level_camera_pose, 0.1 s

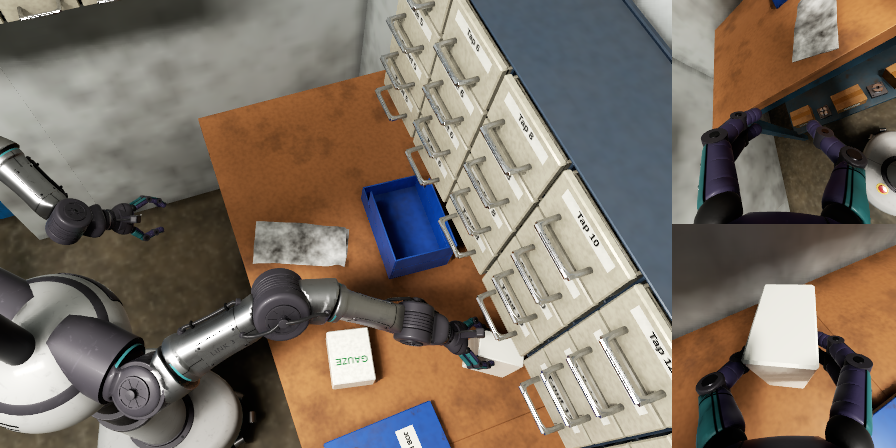R 304 992 253, 83 56 -7, -9 0 -100, 45, tips 0 -29 96, 8 28 97, -8 27 97. L -299 1001 500, 69 62 38, -1 53 -85, 37, tips 0 25 96, 8 -23 97, -8 -24 97. Camera 1983, 4 90 44, 100 -4 0
R576748313583556493491500400045t500500500i500500500m500500500 L425750375569562538499553415037t500500500i500500500m500500500

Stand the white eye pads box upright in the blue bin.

R567742319583556498497500400030t500518497i500484498m500484497
